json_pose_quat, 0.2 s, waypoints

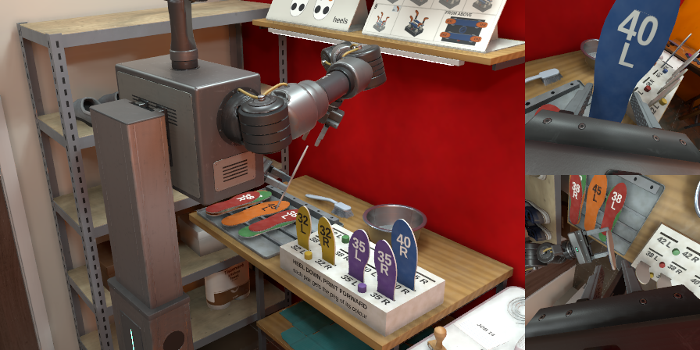R 541 79 1113, -24 35 -91, 51 -75 -42, 32. L 500 158 951, 50 -75 -42, -81 -58 6, 68. Base. Camera -682 -1155 1722, 59 71 -39, 76 -65 -4
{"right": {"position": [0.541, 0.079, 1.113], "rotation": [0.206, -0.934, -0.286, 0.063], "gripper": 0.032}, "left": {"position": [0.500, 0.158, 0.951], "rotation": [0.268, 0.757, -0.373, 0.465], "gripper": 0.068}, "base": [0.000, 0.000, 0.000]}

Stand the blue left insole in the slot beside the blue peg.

{"right": {"position": [0.539, 0.082, 1.105], "rotation": [0.207, -0.933, -0.288, 0.062]}, "left": {"position": [0.500, 0.159, 0.951], "rotation": [0.266, 0.758, -0.370, 0.466], "gripper": 0.060}}
